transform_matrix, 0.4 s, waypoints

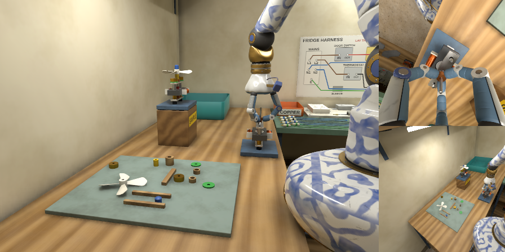R 331 -304 96, -3 2 -100, 99 16 -3, 13, tips 0 -15 132, 12 7 132, -13 7 132. Base. Camera 211 558 290, 37 -90 -24, -92 -38 -1
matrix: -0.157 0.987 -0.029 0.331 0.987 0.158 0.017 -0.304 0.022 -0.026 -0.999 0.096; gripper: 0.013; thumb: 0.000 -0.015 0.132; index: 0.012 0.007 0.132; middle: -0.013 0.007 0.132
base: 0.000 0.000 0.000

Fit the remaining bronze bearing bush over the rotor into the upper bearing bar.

matrix: -0.158 0.987 -0.029 0.330 0.987 0.158 0.017 -0.304 0.022 -0.026 -0.999 0.088; gripper: 0.000; thumb: 0.000 -0.009 0.129; index: 0.007 0.002 0.128; middle: -0.008 0.003 0.129
